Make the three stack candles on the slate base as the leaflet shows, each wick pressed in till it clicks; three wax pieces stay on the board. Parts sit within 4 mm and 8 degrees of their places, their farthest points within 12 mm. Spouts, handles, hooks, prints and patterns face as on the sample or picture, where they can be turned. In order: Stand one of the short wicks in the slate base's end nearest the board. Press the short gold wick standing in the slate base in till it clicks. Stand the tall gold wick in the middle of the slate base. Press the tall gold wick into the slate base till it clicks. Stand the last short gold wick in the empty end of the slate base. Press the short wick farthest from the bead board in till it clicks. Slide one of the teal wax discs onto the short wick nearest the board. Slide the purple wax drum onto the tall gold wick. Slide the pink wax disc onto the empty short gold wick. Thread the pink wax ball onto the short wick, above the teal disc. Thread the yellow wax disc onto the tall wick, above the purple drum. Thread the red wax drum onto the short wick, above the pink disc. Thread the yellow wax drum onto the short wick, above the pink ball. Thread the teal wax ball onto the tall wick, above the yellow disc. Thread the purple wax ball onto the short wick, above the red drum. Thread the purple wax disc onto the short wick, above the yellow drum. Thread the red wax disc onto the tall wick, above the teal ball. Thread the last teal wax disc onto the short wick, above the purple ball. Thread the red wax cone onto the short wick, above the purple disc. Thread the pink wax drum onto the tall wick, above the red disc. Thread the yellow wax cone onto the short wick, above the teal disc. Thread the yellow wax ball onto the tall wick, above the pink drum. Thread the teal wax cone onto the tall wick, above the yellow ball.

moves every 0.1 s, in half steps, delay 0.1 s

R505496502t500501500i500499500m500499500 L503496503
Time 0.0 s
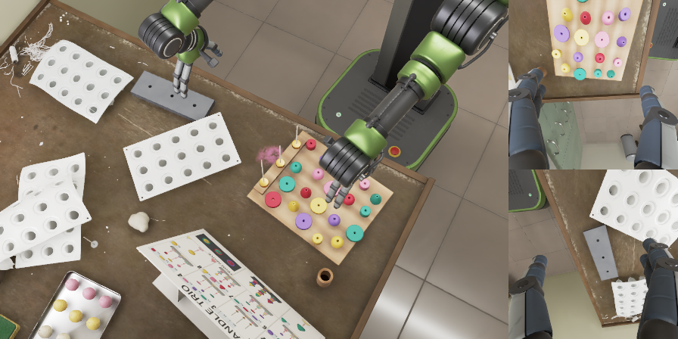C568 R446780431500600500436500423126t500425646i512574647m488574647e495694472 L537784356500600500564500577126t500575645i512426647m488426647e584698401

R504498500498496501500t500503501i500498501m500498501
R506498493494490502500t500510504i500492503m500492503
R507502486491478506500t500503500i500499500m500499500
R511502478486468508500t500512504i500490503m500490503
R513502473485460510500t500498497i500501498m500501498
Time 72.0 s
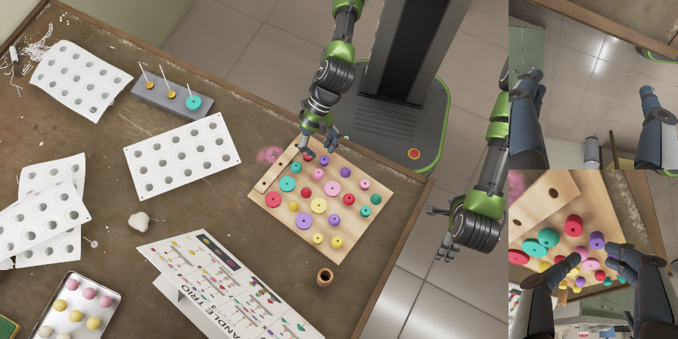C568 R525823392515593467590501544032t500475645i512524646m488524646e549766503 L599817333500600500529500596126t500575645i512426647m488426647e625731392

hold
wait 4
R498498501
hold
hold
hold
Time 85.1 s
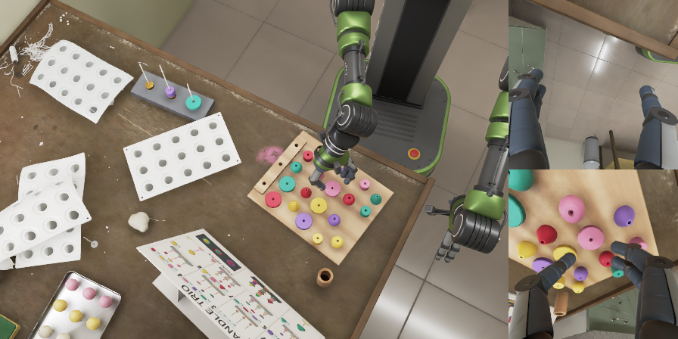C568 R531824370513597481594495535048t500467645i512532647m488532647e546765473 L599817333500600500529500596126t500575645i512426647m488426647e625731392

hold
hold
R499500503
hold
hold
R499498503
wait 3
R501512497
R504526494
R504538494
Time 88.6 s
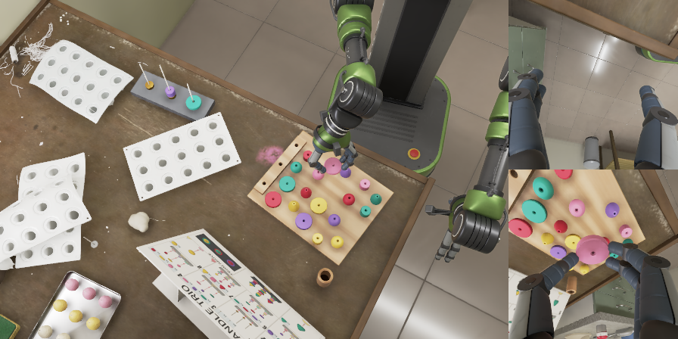C568 R529799375511597479597495525038t500471645i512528647m488524646e546765475 L599817333500600500529500596126t500575645i512426647m488426647e625731392

R443386562502526499500
R419412573500530500500
R400444583500534500500
R389470588500536500500
R382486588502538499500
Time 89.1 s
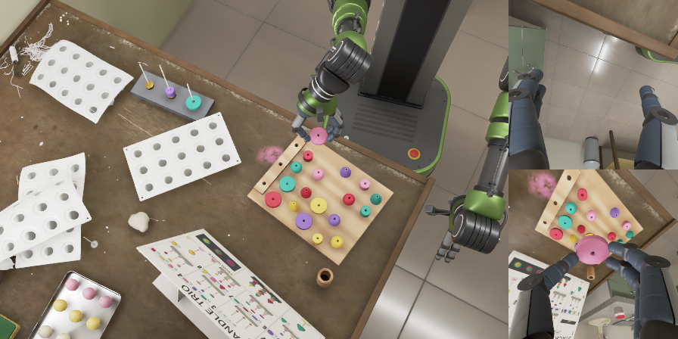C568 R515780387507597477600494507038t500471645i512528647m488524646e544765477 L599817333500600500529500596126t500575645i512426647m488426647e625731392

R379494590503538501500
R378498588503538501500
R378498588501536502500
R378500588501536502500
R379500590501536502500
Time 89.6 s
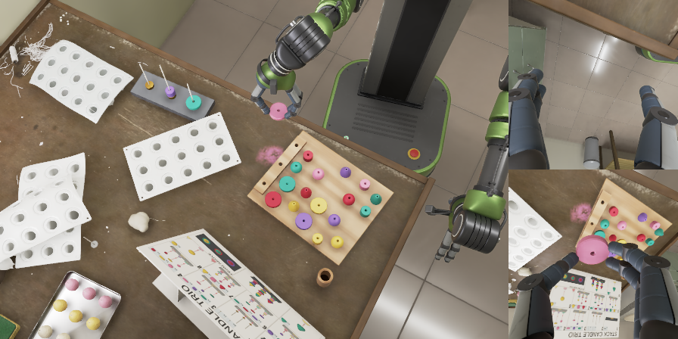C568 R490779404501597477598494481038t500471645i512528647m488524646e541766482 L599817333500600500529500596126t500575645i512426647m488426647e625731392

R379498590501536502500
R378498588501538502500
R378498588501538502500
R378498588501538502500
R378498588501536502500
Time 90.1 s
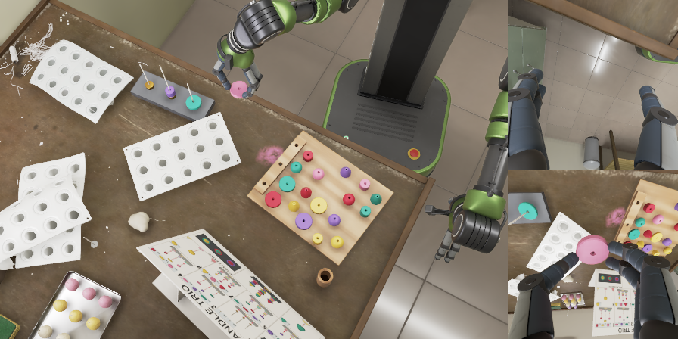C568 R465779421496597477590494457038t500471645i512528647m488524646e536765481 L599817333500600500529500596126t500575645i512426647m488426647e625731392

R378498588501536502500
R378498588501536502500
R378498588501538502500
R379498590501538502500
R378498588501538502500
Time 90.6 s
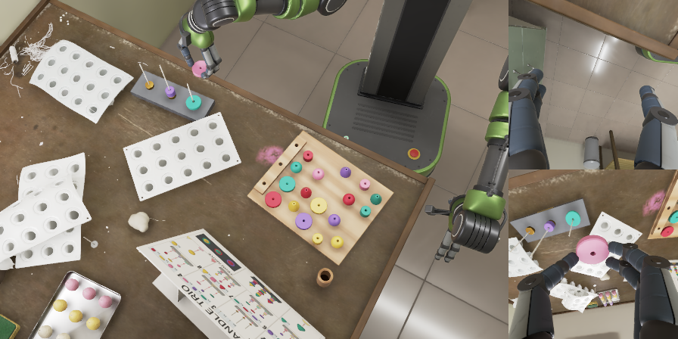C568 R440780438490597479577494436038t500471645i512528647m488524646e524763479 L599817333500600500529500596126t500575645i512426647m488426647e625731392

R378498588501536502500
R379502585501536502500
R378516577501536502500
R379534564501536502500
R387560541501532502500
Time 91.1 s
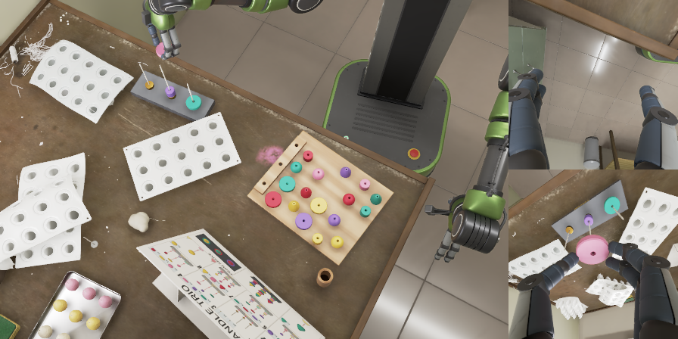C568 R418781452485597482561494421038t500471645i512528647m488524646e511758478 L599817333500600500529500596126t500575645i512426647m488426647e625731392

R400578519501526502500
R425580500501518502500
R448568493501512502500
R473544491
hold
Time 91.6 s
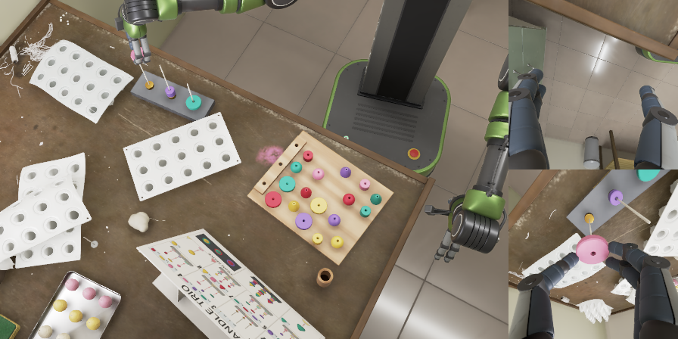C568 R398795456482597485546495411038t500471645i512528647m488524646e497751476 L599817333500600500529500596126t500575645i512426647m488426647e625731392

hold
hold
hold
hold
hold
hold
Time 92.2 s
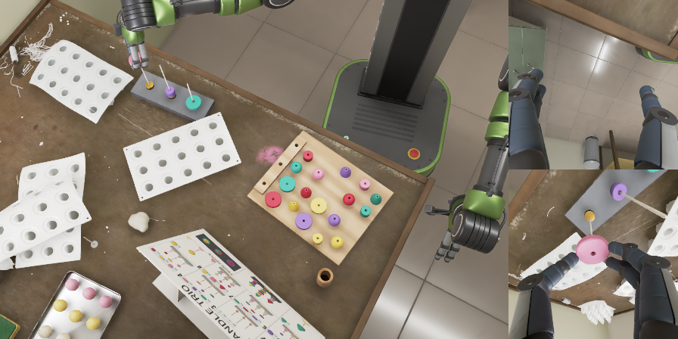C568 R397797456482597485545495411038t500471645i512528647m488524646e497750476 L599817333500600500529500596126t500575645i512426647m488426647e625731392

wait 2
R507506501
R509514501497502499500
R507522501
R505528502
R503540501
R503554501
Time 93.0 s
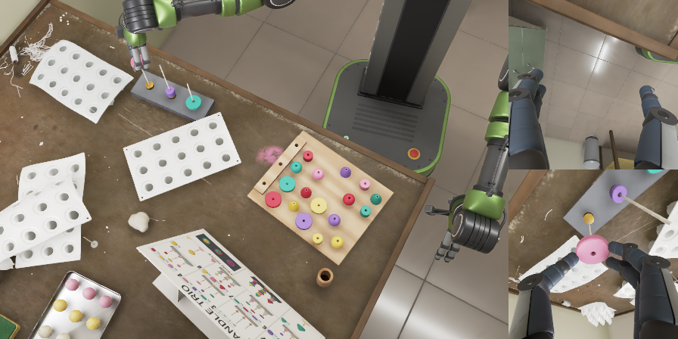C568 R398801456482597485544494411038t500471645i512528647m488524646e497751476 L599817333500600500529500596126t500575645i512426647m488426647e625731392

R503574503498500505500
R505590502496498510500
R508602503493500514500
R508600503493500516500
R506582504494500513500
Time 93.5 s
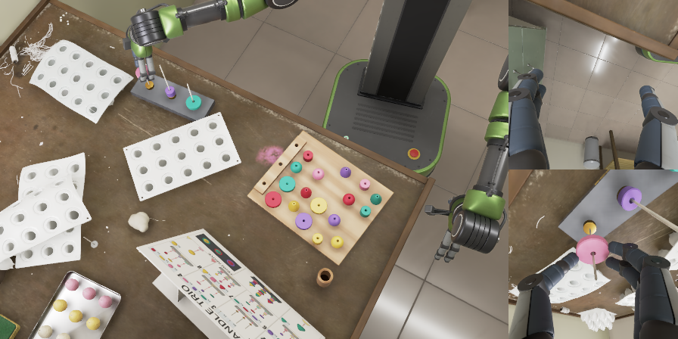C568 R398818456478596482545494411038t500471645i512528647m488524646e500753477 L599817333500600500529500596126t500575645i512426647m488426647e625731392

R505560502i500497499
R505534502t500501500i500499500
Rt500499500i500501500m500501500
R505504502498500501500t500498500i500502500m500503500
Rt500496500i500504500m500504500
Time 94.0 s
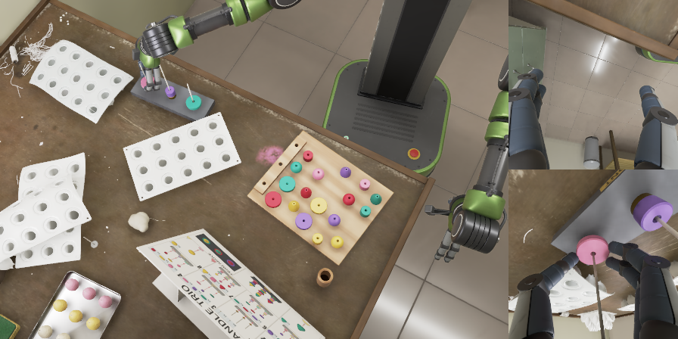C568 R398828456474594480545494411039t500470645i512529647m488525646e501753477 L599817333500600500529500596126t500575645i512426647m488426647e625731392

R503498501t500496500i500504500m500505500
Rm500506500
hold
hold
hold
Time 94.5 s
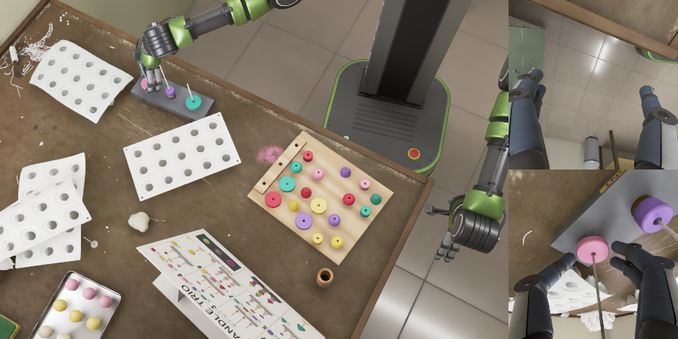C568 R398828456474594480545493411049t500466645i512533647m488532646e501753478 L599817333500600500529500596126t500575645i512426647m488426647e625731392

hold
R501476502
R499452498500498500500
R491418488501496502500m500501501
R486392475503492501500i500499499
R492376458503490501500t500501500m500499500
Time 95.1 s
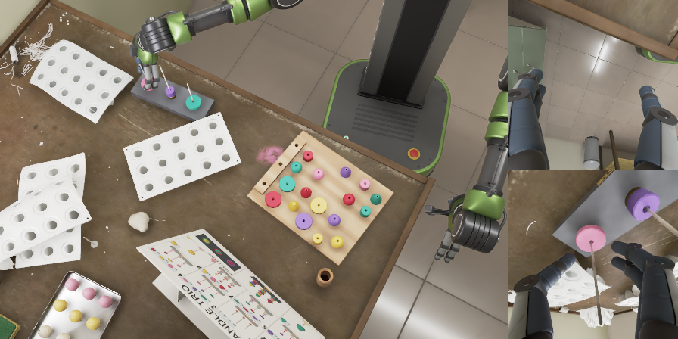C568 R397818455473594480547494412049t500466645i512533647m488533647e502754477 L599817333500600500529500596126t500575645i512426647m488426647e625731392

R504374440501488502500t500503500i500497500m500496500
R531396421500486504500i500498500m500497500
R557420406500486504500t500503500i500498500m500497500
R582454398500486504500
R600476400500486504500t500503500i500497500m500497500
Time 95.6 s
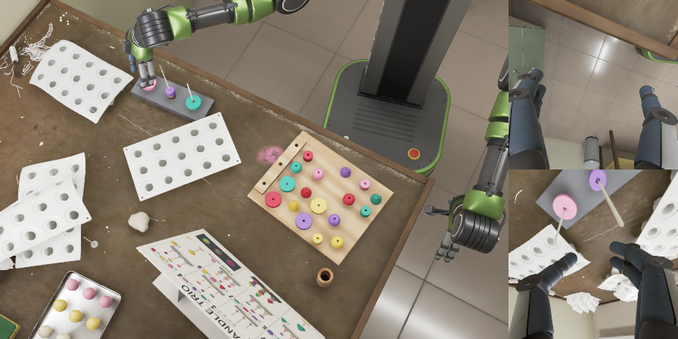C568 R403799439473594478555496416043t500470645i512530646m488530647e506755473 L599817333500600500529500596126t500575645i512426647m488426647e625731392

R614496407500486504500t500501500i500499500m500499500
R621508415499486503500t500503500i500498500m500497500
R627516423499486503500t500501500i500499500m500499500
R631522430498486501500t500503500i500498500m500497500
R634524436498486501500t500499500i500499500m500499500
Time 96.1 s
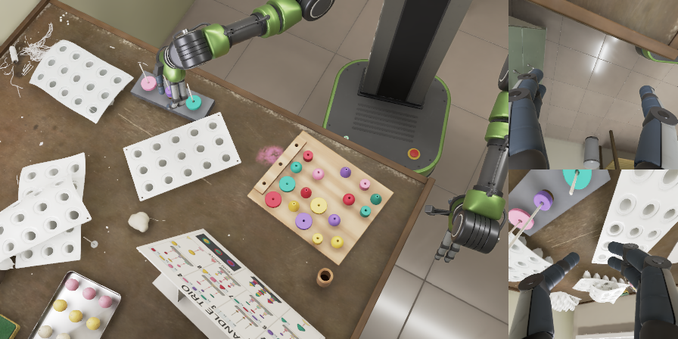C568 R426800422473593475562498422038t500472645i512528646m488527647e521761473 L599817333500600500529500596126t500575645i512426647m488426647e625731392

R636528441500486500500t500499500m500501500
R637528443500486500500m500501500
R637530443500486500500
R637530443500486500500
R635530444500486500500
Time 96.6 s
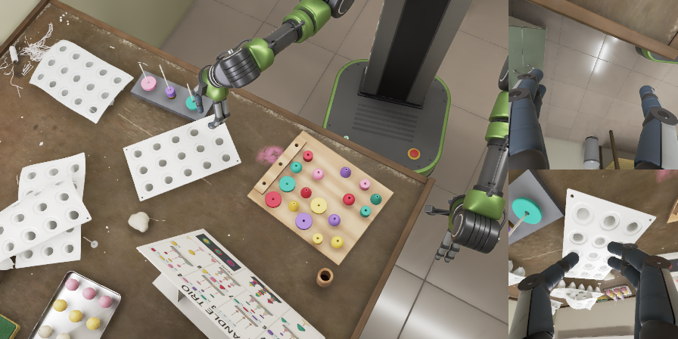C568 R453806410475593473569498428038t500472645i512527646m488527647e535765478 L599817333500600500529500596126t500575645i512426647m488426647e625731392

R635530444502486499500
R635530444502486499500
R637530443502486499500
R637530443500486500500
R637530443500488500500
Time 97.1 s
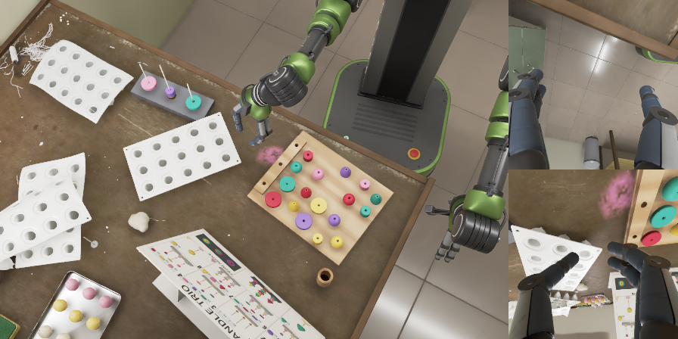C568 R480812399477593472576499435038t500472645i512527646m488527647e542766482 L599817333500600500529500596126t500575645i512426647m488426647e625731392

R635530444500488500500
R635530444500486500500
R635530444499486498500
R634530446499486498500
R628530449501488497500
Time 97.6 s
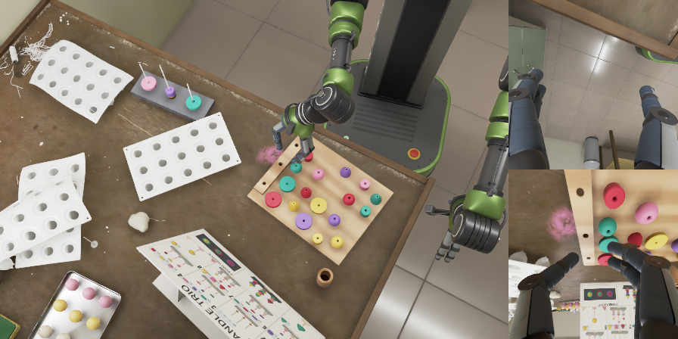C568 R507819388479593470581500441038t500472645i512527646m488527647e545766480 L599817333500600500529500596126t500575645i512426647m488426647e625731392

R609526461502490499500
R584522473
R552514485
hold
R510502498
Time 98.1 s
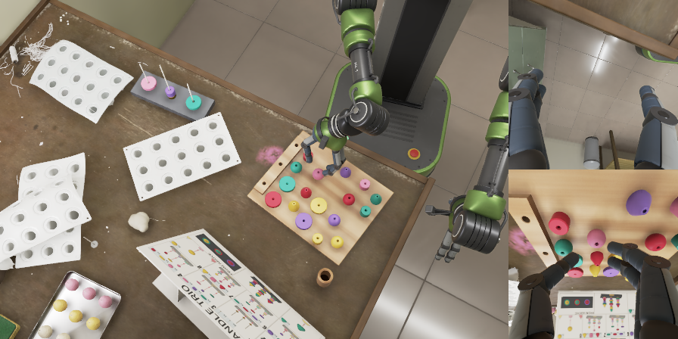C568 R522823382480593470583501445038t500472645i512527646m488527647e547765476 L599817333500600500529500596126t500575645i512426647m488426647e625731392

hold
hold
R501498502
hold
hold
R499498503
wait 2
R497512499
R494526496
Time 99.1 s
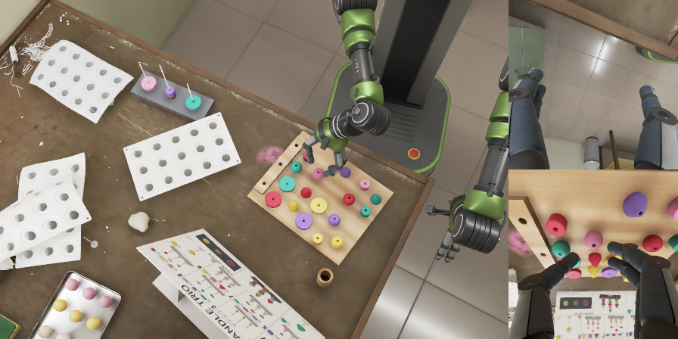C568 R523823382480593470583500445038t500472645i512527646m488527647e547765475 L599817333500600500529500596126t500575645i512426647m488426647e625731392

R493538494
R494544496
R497544499
R500538500
R501526502
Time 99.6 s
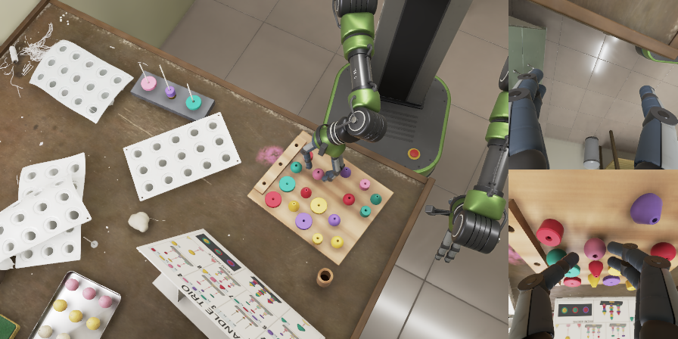C568 R522832381480593471583500445038t500472645i512527646m488527647e547765473 L599817333500600500529500596126t500575645i512426647m488426647e625731392

hold
hold
Rt500504500i500497500m500496500
Rt500511500i500489500m500489500
Rt500503500i500498500m500497500
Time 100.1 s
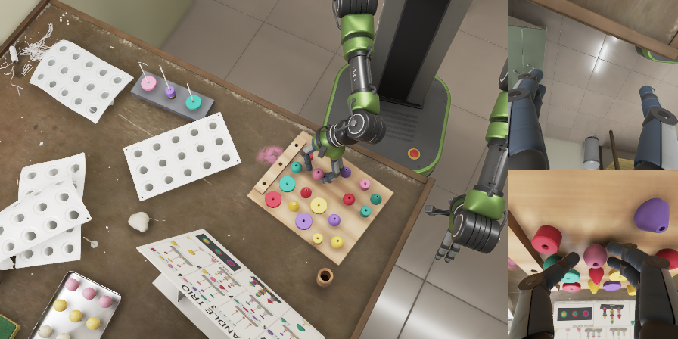C568 R522833381480593470583500445031t500476645i512524646m488524647e547765473 L599817333500600500529500596126t500575645i512426647m488426647e625731392

Rt500502500i500499500m500498500
Rt500499500i500496500
Ri500496500
Ri500496500
Rt500502500i500500499m500498500
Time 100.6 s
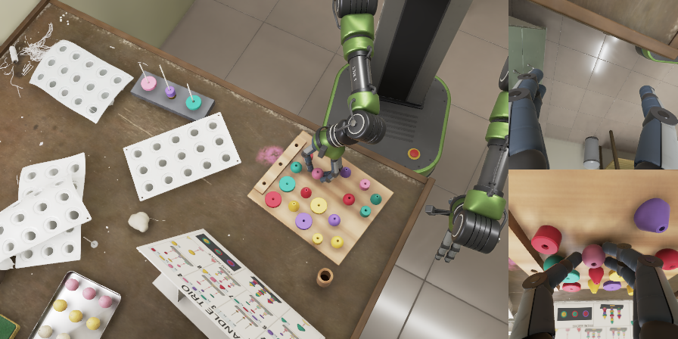C568 R522833381480593470583500445027t500476646i512520647m488522647e547765473 L599817333500600500529500596126t500575645i512426647m488426647e625731392

Rt500505498i500498499m500496499
hold
R501496502t500504499
R501478502t500504499i500496499m500496499
R495458504t500505499
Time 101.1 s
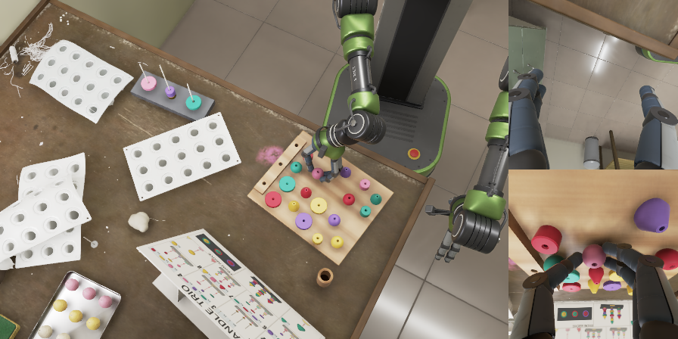C568 R522833381480593470584500445025t500478645i512520646m488521647e547765473 L599817333500600500529500596126t500575645i512426647m488426647e625731392

R468444523
R436440545498498501500i500495499m500495499
R408444565t500505499
R390448576498496501500
R384452581500496500500t500507498i500495499m500495498
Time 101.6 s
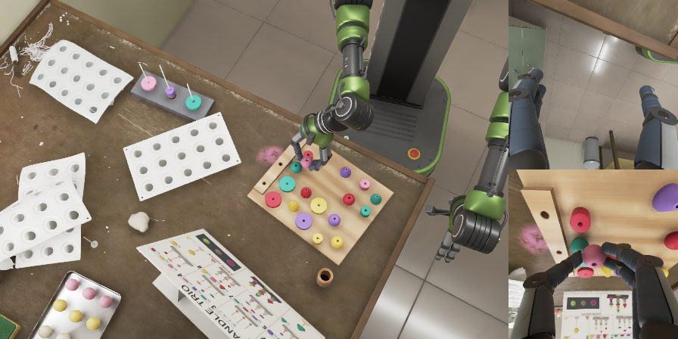C568 R510822389481593469584499446024t500478645i512519646m488520647e546766482 L599817333500600500529500596126t500575645i512426647m488426647e625731392

R380454583501496502500
R380454583501496502500t500508497i500494498m500494498
R381454584501496502500
R381454584t500508498i500493498
R381452584501496502500
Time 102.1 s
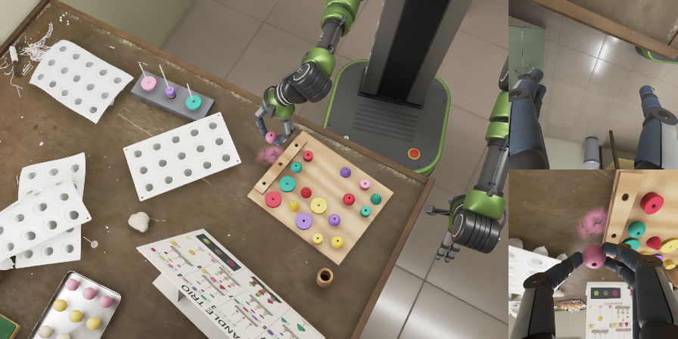C568 R486813404483593469586499449024t500479645i512519646m488520646e547767491 L599817333500600500529500596126t500575645i512426647m488426647e625731392

R381452584
R381454584499496503500
R382454582
R382454582501496502500
R380452583501496502500
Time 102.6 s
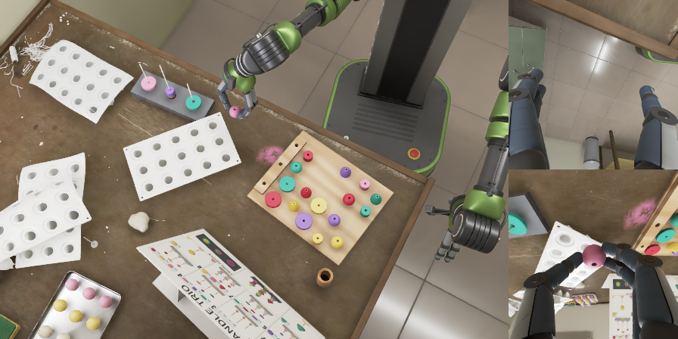C568 R462804420483593468587499451024t500479645i512519646m488520646e546767491 L599817333500600500529500596126t500575645i512426647m488426647e625731392

R381454584
R383456584501496502500
R388462580
R405476568
R428490552501498502500
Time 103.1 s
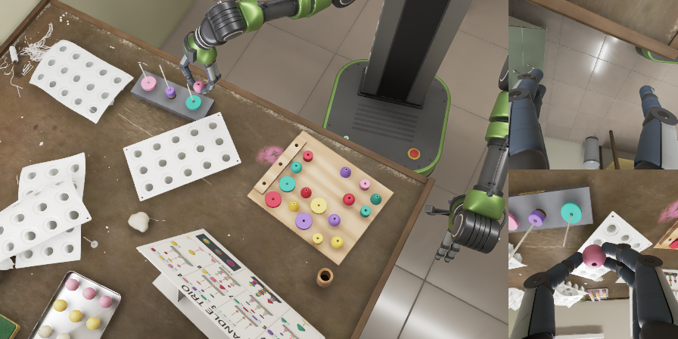C568 R438797435484593468589499454024t500479645i512519646m488520646e536766486 L599817333500600500529500596126t500575645i512426647m488426647e625731392

R457498532
hold
R494498507
hold
hold
hold
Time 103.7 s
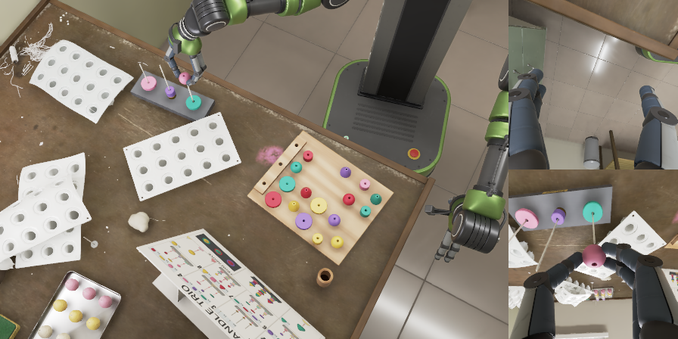C568 R433797439484593468589500454024t500479645i512519646m488520646e533765485 L599817333500600500529500596126t500575645i512426647m488426647e625731392

hold
hold
R504498500
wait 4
R503508501
R504516500
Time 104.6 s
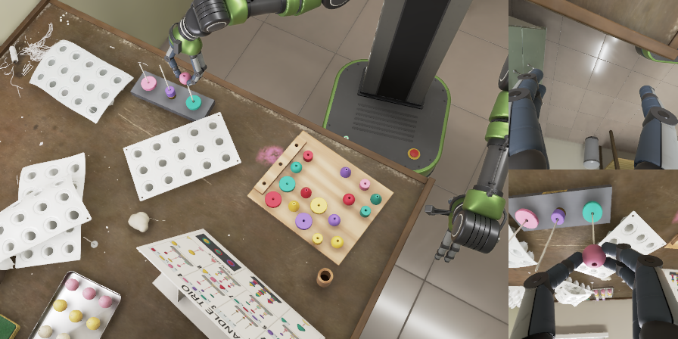C568 R433797439484593468589500454024t500479645i512519646m488520646e533765486 L599817333500600500529500596126t500575645i512426647m488426647e625731392

R504522500
R503526501
R503534501
R503546501
R503566501
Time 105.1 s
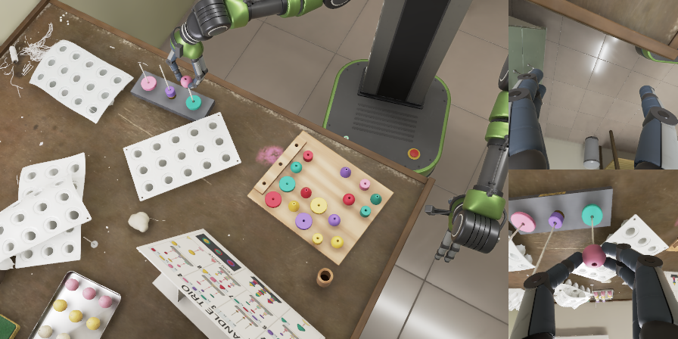C568 R433802439484593468589500454024t500479645i512519646m488520646e535766486 L599817333500600500529500596126t500575645i512426647m488426647e625731392

R501584502
R501594502
R501592502
R503576501
R503554501t500506499i500495499m500495499
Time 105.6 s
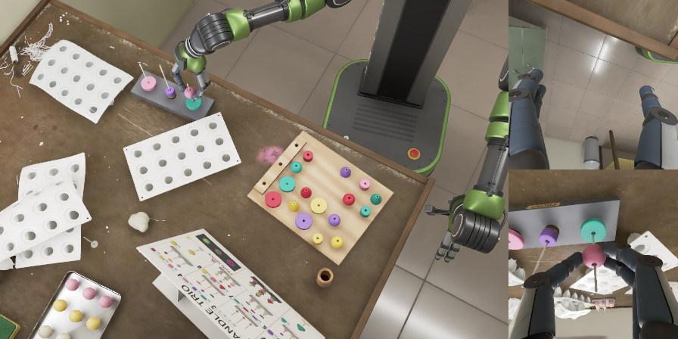C568 R433819439484593468589500454024t500479645i512519646m488520646e535766487 L599817333500600500529500596126t500575645i512426647m488426647e625731392

R503530503t500502500i500498500m500498500
Rt500499500i500501500m500501500
Rt500498500i500502500m500502500
R503500501t500497500i500503500m500503500
Rt500496500i500504500m500504500
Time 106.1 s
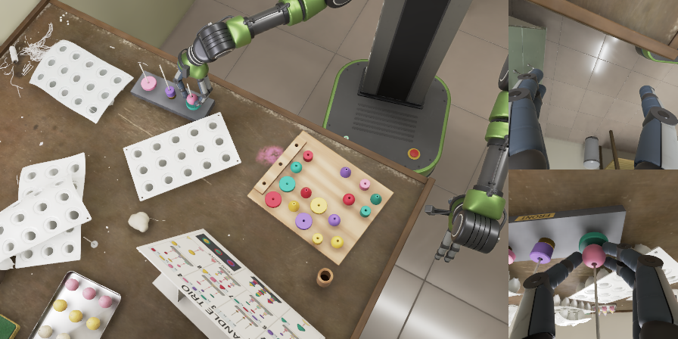C568 R433825439484593468589500454028t500477646i512521647m488522647e536766487 L599817333500600500529500596126t500575645i512426647m488426647e625731392

hold
Ri500503500m500503500
Ri500502500
Rt500499500i500502500
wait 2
R504478505
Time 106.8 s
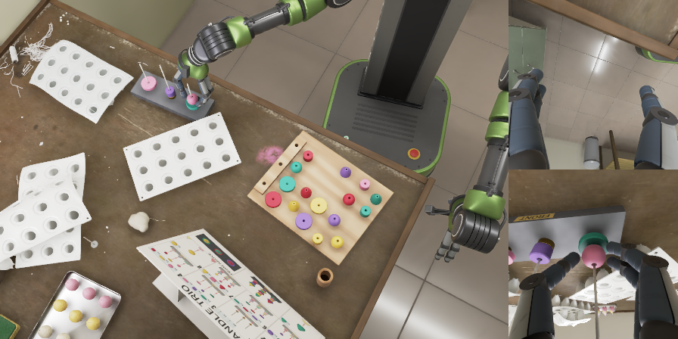C568 R433825439484593468589500454036t500473646i512526647m488526647e536766487 L599817333500600500529500596126t500575645i512426647m488426647e625731392

R513460510500498500500m500501500
R543448515500494500500
R579446514502488499500t500499500i500501500m500501500
R603460482504484499500
R611476445505482496500t500498500i500502500m500501500
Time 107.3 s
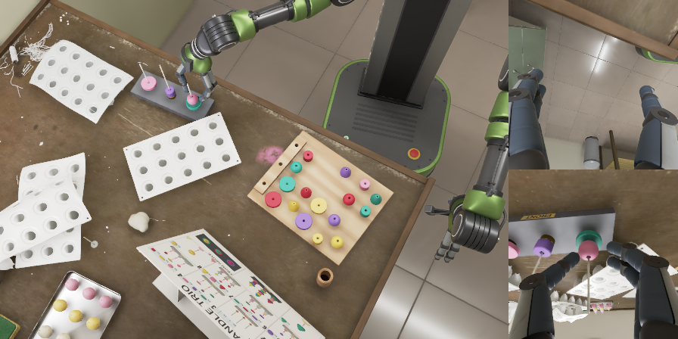C568 R440817441485594468590500457038t500472646i512527647m488527647e544767490 L599817333500600500529500596126t500575645i512426647m488426647e625731392

R609492413505482496500
R607500395505482496500m500502500
R604506389503482497500i500501500
R603506386503482497500t500499500i500501500m500502500
R604506387503482497500i500501500
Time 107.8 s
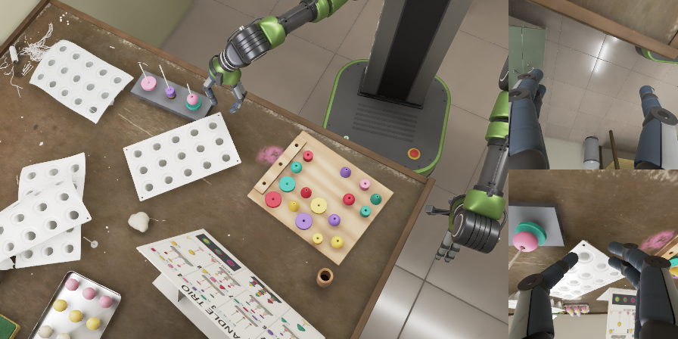C568 R460816425490595470595500467041t500470646i512528647m488529647e548767493 L599817333500600500529500596126t500575645i512426647m488426647e625731392

R603506386503480497500t500498500i500502500
R605506385503480497500
R603506386503482497500m500501500
R603506386503482497500
R604506387505482496500t500499500i500501500m500502500
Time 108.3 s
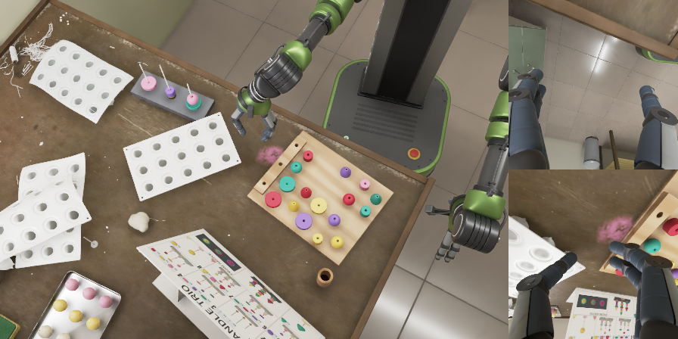C568 R482818400495596472598499481044t500469646i512530647m488530647e544766487 L599817333500600500529500596126t500575645i512426647m488426647e625731392

R605506385502482495500
R605506385502482495500t500498500i500502500m500502500
R603506386503482497500
R603506386505480496500i500502500
R602508388505480496500t500499500m500501500
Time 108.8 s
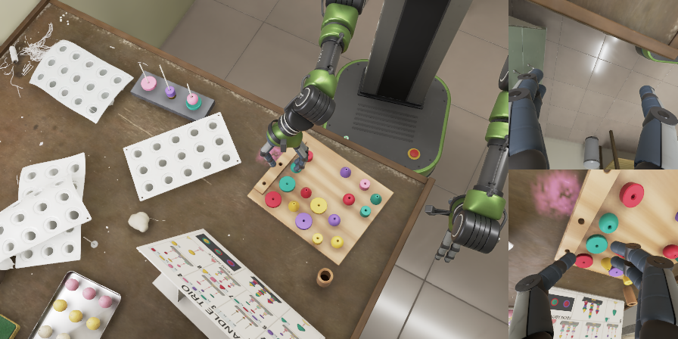C568 R503820377501597475600497493048t500467646i512532647m488532647e542764472 L599817333500600500529500596126t500575645i512426647m488426647e625731392

R597510392503482497500
R581516412503486497500
R562520434501488497500
R537516464
R519510484
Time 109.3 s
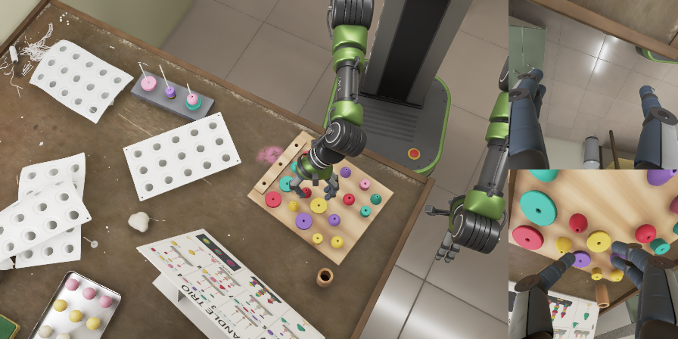C568 R520823359505597478600495503049t500466646i512533647m488533647e544760458 L599817333500600500529500596126t500575645i512426647m488426647e625731392

hold
hold
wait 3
R499498503
R497498503
hold
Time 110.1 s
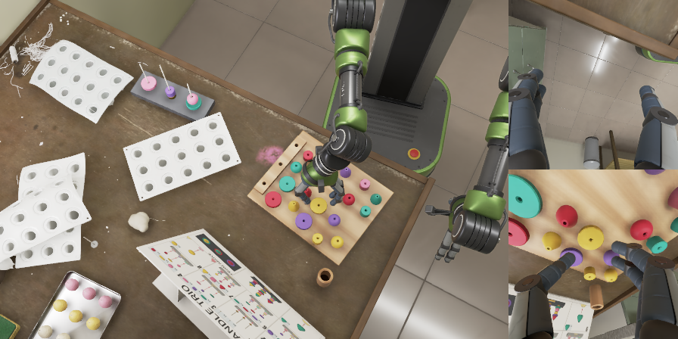C568 R521824358506597477600495505049t500466646i512533647m488533647e544760457 L599817333500600500529500596126t500575645i512426647m488426647e625731392

hold
hold
hold
R501512497
R502526495
R501538493
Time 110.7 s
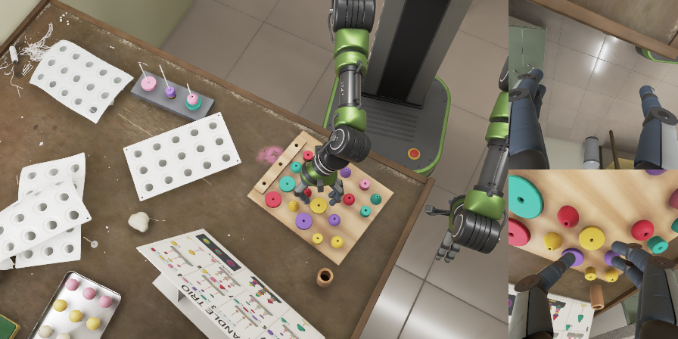C568 R521824358506597477600495505049t500466646i512533647m488533647e544760457 L599817333500600500529500596126t500575645i512426647m488426647e625731392

R501544493
R500544496500500500500
R502540499
R501528502
hold
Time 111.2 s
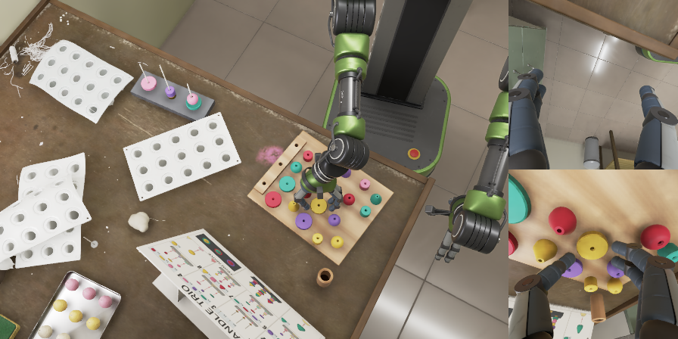C568 R521833356506597478600495505049t500466646i512533647m488533647e543758454 L599817333500600500529500596126t500575645i512426647m488426647e625731392

hold
Rt500504500i500496500m500495500
Rt500505500i500495500
Ri500495500m500495500
Rt500505500i500495500m500495500
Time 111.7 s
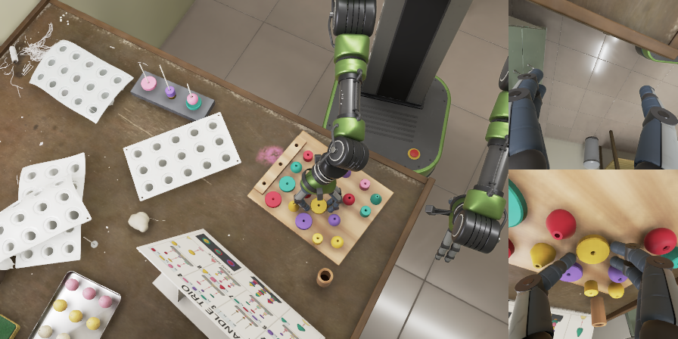C568 R521834356506597478600495505045t500468646i512530647m488530647e543758453 L599817333500600500529500596126t500575645i512426647m488426647e625731392

Rt500502500i500498500m500498500
Rt500503499i500497499m500498499
R501498504t500503499
R501480504t500505499i500496499m500498499
R497460508
